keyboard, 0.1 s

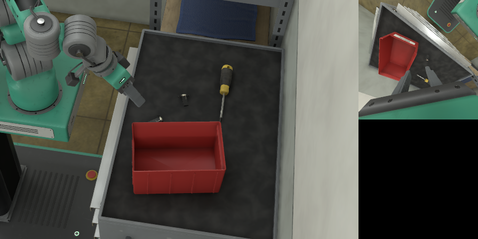R -48 1190 919, 42 90 11, -62 20 76, 46. Camera 1409, 5 81 58, 100 -6 0

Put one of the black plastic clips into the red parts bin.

> d3 f14 w12 i2 e2 l2
